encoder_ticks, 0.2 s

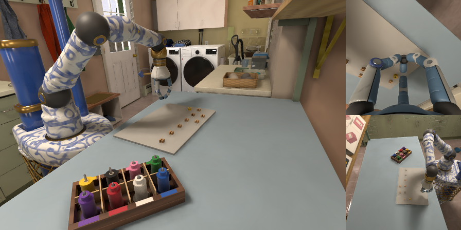R joints -5 47 81 101 -49 76 -6, 291 382 83, 0 1 -100, -24 97 1, 13, tips 0 -14 147, 14 8 147, -12 7 146. Torso joints 484. Base. Camera 876 -316 365, -55 74 -39, 81 58 -5
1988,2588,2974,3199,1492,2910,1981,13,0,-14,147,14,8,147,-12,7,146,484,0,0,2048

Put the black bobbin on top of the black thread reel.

2110,2554,3022,3253,1519,2911,1987,0,0,-1,140,-5,-3,136,3,-2,137,484,0,0,2048
